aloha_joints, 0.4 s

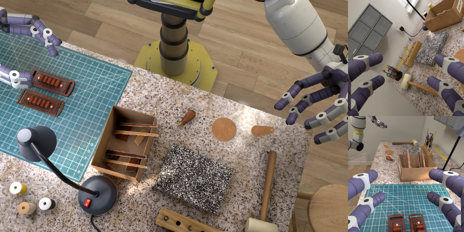R joints 68 64 -36 114 128 -63 53, 612 -240 224, 18 91 -37, 98 -15 11, 115, tips 29 -76 235, 29 64 235, -29 64 235, -29 -64 235. L joints 23 52 42 128 95 -89 38, 565 548 247, 79 -55 -27, -53 -40 -75, 116, tips 29 76 235, 29 -65 235, -29 -65 235, -29 65 235. Torso joints 435. Camera 933 288 1072, -31 -9 -95, -30 95 0
[0.402, 0.902, 0.728, 2.227, 1.664, -1.546, 0.664, 0.58, 0.029, 0.076, 0.235, 0.029, -0.065, 0.235, -0.029, -0.065, 0.235, -0.029, 0.065, 0.235, 1.186, 1.124, -0.636, 1.997, 2.237, -1.102, 0.931, 0.57, 0.029, -0.076, 0.235, 0.029, 0.064, 0.235, -0.029, 0.064, 0.235, -0.029, -0.064, 0.235, 0.435]

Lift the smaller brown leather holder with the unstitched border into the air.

[0.432, 0.958, 0.653, 2.230, 1.652, -1.544, 0.428, 0.43, 0.029, 0.059, 0.235, 0.029, -0.053, 0.235, -0.029, -0.053, 0.235, -0.029, 0.053, 0.235, 1.268, 1.073, -0.683, 1.858, 2.211, -1.307, 0.911, 0.40, 0.029, -0.058, 0.235, 0.029, 0.045, 0.235, -0.029, 0.045, 0.235, -0.029, -0.045, 0.235, 0.435]
